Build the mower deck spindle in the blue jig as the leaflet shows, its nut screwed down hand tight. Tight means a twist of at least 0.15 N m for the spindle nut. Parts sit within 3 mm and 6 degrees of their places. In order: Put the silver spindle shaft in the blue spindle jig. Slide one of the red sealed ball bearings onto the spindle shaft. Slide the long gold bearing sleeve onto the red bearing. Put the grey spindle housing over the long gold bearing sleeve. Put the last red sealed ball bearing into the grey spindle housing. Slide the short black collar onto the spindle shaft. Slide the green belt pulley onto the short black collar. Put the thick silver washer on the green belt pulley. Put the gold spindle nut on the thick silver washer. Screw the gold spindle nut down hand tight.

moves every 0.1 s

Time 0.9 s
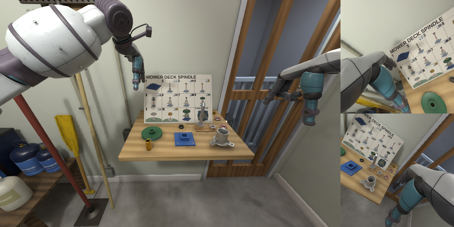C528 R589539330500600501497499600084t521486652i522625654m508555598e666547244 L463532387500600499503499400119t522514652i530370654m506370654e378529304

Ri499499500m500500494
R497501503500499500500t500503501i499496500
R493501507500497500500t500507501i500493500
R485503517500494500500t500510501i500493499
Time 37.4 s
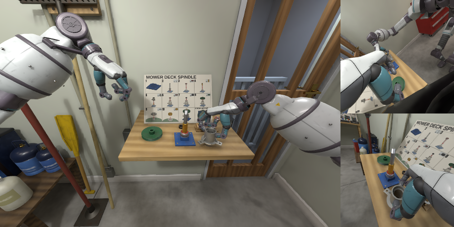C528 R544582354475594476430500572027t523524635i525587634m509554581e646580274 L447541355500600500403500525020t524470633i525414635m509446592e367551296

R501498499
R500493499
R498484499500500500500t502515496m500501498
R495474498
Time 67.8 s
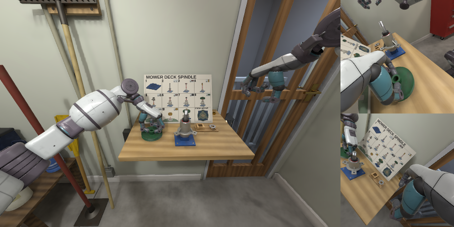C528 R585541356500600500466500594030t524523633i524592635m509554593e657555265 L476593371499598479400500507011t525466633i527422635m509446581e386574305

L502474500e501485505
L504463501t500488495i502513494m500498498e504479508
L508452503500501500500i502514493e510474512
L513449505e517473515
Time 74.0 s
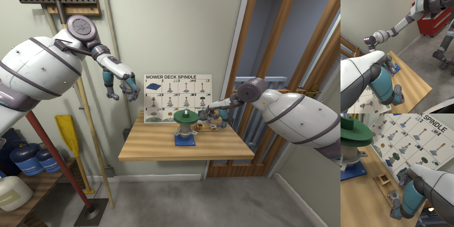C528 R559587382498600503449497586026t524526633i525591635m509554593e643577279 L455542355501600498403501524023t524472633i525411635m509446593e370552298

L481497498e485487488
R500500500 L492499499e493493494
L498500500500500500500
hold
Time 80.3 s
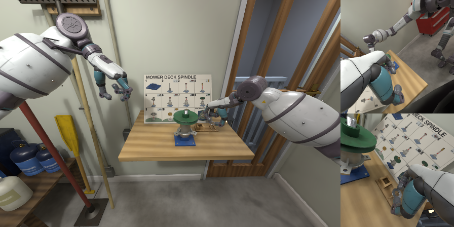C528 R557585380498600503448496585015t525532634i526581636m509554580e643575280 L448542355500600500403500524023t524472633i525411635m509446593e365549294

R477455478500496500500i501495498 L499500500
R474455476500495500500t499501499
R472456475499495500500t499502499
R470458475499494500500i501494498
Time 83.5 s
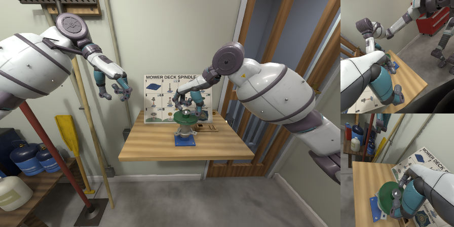C528 R517558361497600503427496569025t524526634i525588635m509554589e624568302 L447542355500600500403500524023t524472633i525411635m509446593e366549295

Rt500500499
Rm500500503
Rt500501500
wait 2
R503497503
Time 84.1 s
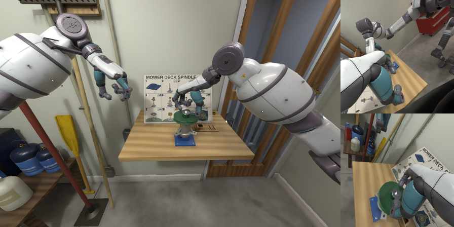C528 R517558361497600503427496569027t524525633i525590635m509554593e624568302 L447542355500600500403500524023t524472633i525411635m509446593e366549295

R508493508
R519488517500503500500
R528487524500506500500t500502500i500498500
R537490529500511501500t500505500i500495500
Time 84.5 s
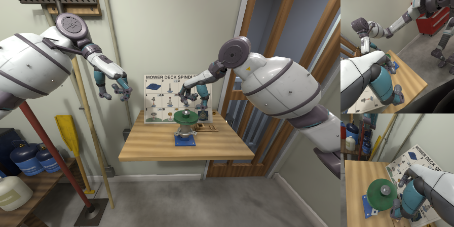C528 R524554367497600503430496572026t524526633i525590635m509554593e625565302 L447542355500600500403500524023t524472633i525411635m509446593e366549295

R542496530500515501500
R544502529500518501500t500504500i500496500
R542505526500519501500i500498500
R540508524500520501500t500502500
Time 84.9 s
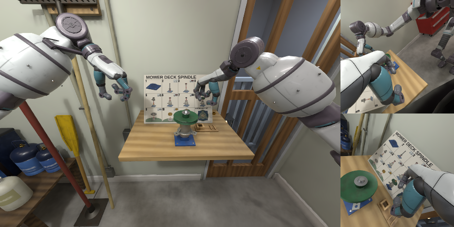C528 R543554380496600503452496588018t524531633i525585635m509554593e631563297 L447542355500600500403500524023t524472633i525411635m509446593e365549294

R539510524500520500500t500499500i500498500m500500499
R538511523500520500500t500501499i500496499m500500497
R538511523500520500500t500499500i500499500m499500500
R538511524500520500500t500501500i500501500m500500501
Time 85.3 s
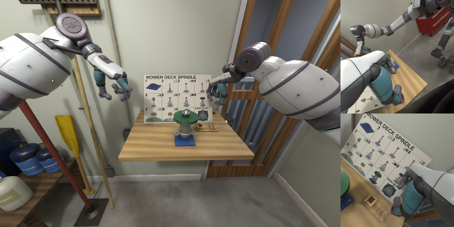C528 R559558389495600503478496598017t524531633i526582635m508554592e636563292 L447542355500600500403500524023t524472633i525411635m509446593e365549295

R537511525500519500500
R535512526500519500500
R533514527501520500500
R531516529501520500500e495506504
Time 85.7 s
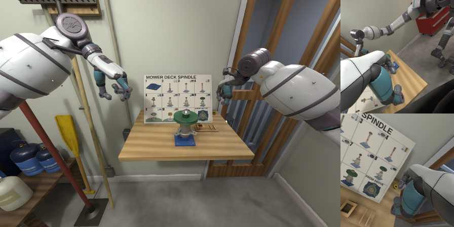C528 R571562399495600503502497600017t524532633i526584635m509554593e637564291 L447542355500600500403500524023t524472633i525411635m509446593e365549295

R527517532500519500500
R520521537500518500500
R512524540500517500500
R500530541501515500500
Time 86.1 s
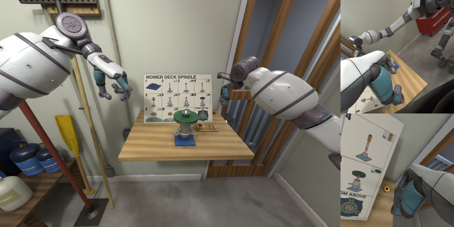C528 R581571415494600504530498595017t524532633i526584635m509554593e631565296 L447541355500600500403500524023t524472633i525411635m509446593e365549295

R492533538501511499500
R490536530501507499500
R492534520501505499500
R496528510
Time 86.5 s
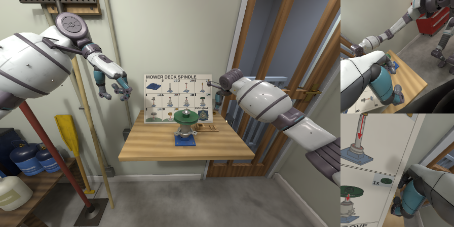C528 R578585426494600504539498592017t524532633i526584635m509554593e623569303 L447542355500600500403500524023t524472633i525411635m509446593e366549294

R498519504
R499510501
hold
hold
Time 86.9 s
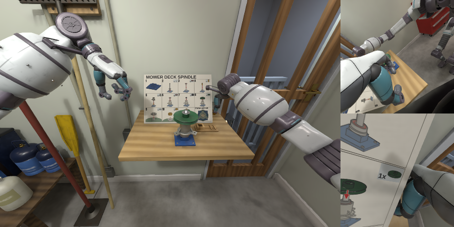C528 R578589427495600505539497592017t524532633i526584635m509554593e622571303 L447542355500600500403500524023t524472633i525411635m509446593e366549295

hold
R499504500
R500508500
R500514500
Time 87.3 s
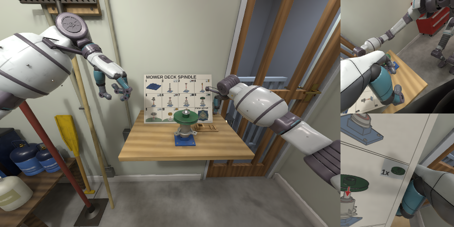C528 R578591427495600505539497592017t524532633i526584635m509554593e622572302 L447542355500600500403500524023t524472633i525411635m509446593e366549295

R500516500
R499515500500499500500
R500511500e500508497
R500506500
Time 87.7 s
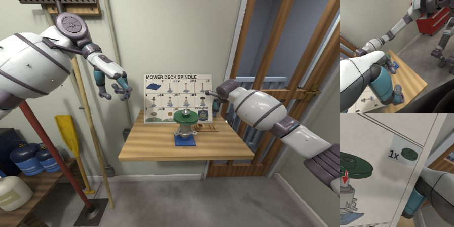C528 R578596427495600505538497592017t524532633i526584635m509554593e622574301 L447542355500600500403500524023t524472633i525411635m509446593e366549295

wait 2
Rt500501501i500499501
Rt500504501i500496501
hold
Rt500504500i501495500
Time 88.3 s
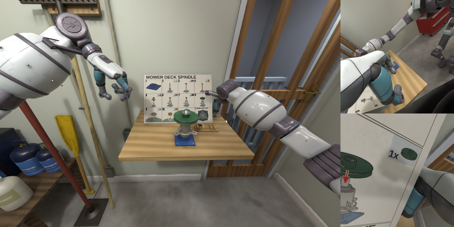C528 R578596427495600505538497592013t524535633i526581635m509554593e622575301 L447542355500600500403500524023t524472633i525411635m509446593e366549295

Ri501495500
Rt500502500i501495500
Rt500498500i500499500
Rt500502499i500497499m500500498
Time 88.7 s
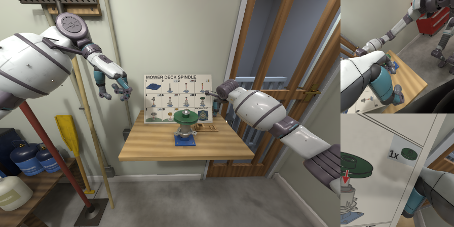C528 R578596427495600505539497592010t524536633i527577635m509554593e622575301 L447542355500600500403500524023t524472633i525411635m509446593e366549295

Rt501505498i501494497m500499496
Rt501507498i501493497
Rt501508497i501492497m500500496
Rt501508498m500500496
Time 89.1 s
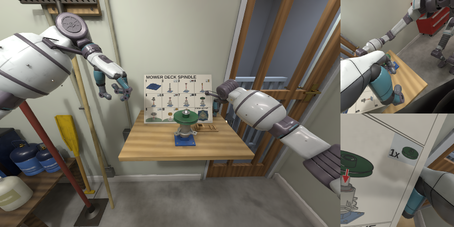C528 R578596427495600505538497592008t524537632i526577634m509554588e622575301 L447542355500600500403500524023t524472633i525411635m509446593e366549295

Rm500500496
Rm500500496
hold
R500502500m500500496
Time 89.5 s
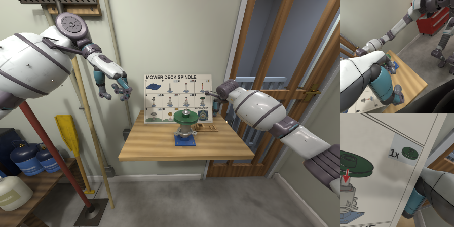C528 R578596427495600505538497592008t524537632i526577635m509554583e622575301 L447542355500600500403500524023t524472633i525411635m509446593e366549295

R500497500
R501489499m500500497
R502474494500499500500m500501498
R504461488500498500500
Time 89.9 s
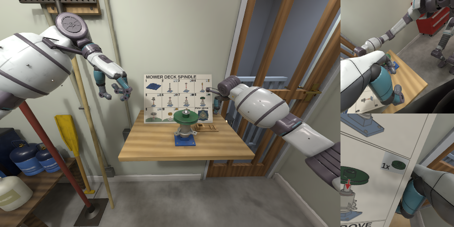C528 R578589425495600505538497593008t524537633i526577635m509554580e623573301 L447542355500600500403500524023t524472633i525411635m509446593e366549294

R507455477500495500500
R508457468500493501500m500501499
R505463460500490501500
R497468457499487501500e523494481
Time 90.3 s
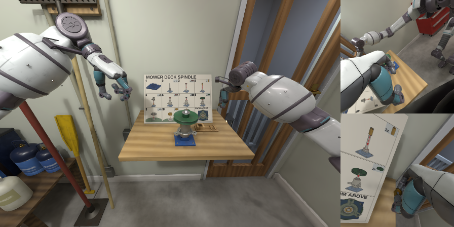C528 R580573412494600506527496596009t524537633i526577635m509556579e632567296 L447542355500600500403500524023t524472633i525411635m509446593e365549295

R484473457499485500500
R472477459499483500500
R463481462499482500500
R459483464498481501500
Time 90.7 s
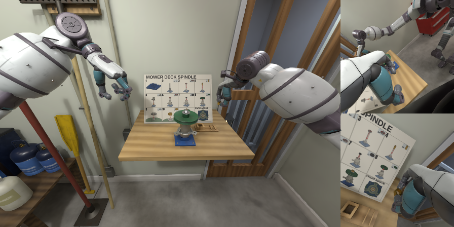C528 R568563395494600505504496600009t524537633i526577635m509556579e637565290 L447541355500600500403500524023t524472633i525411635m509446593e366549295

R456485466498481501500
R455486468498481501500
R453487469499481501500
R452488469499481501500
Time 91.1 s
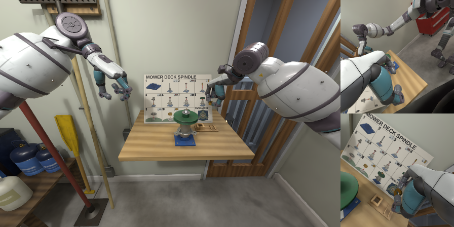C528 R552559383493600502481497598009t524537633i526577635m509556579e636564292 L447541355500600500403500524023t524472633i525411635m509446593e366549295

R452488469499481501500
R452488469499481501500
R452488469499481501500
R453489470499482501500e478502518
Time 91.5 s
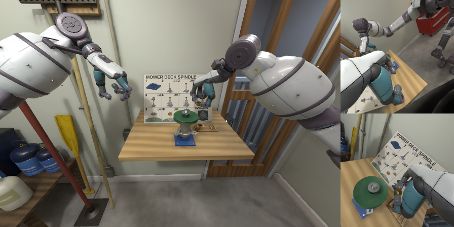C528 R531553369493600500453497588009t524537633i526577635m509556579e630564298 L447541355500600500403500524023t524472633i525411635m509446593e366549295

R457491473499483501500
R463495477499485500500
R475499484499490500500
R486503491499495501500
